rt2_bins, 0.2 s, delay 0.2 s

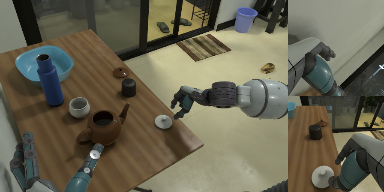R 440 -312 776, 43 16 -89, 33 -94 -1, 22, tips 21 29 153, 22 88 155, 9 54 93. L 664 162 1105, 24 -97 1, -94 -24 -26, 119, tips 21 13 152, 30 -130 154, 6 -130 154. Camera 454 429 1549, 12 -71 -69, -98 -20 4

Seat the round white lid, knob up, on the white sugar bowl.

0 128 128 128 128 128 128 206 128 128 128 128 128 128 128 128 128 128 129 128 128 128 128 0 128 128 128 128 128 128 128 128 128
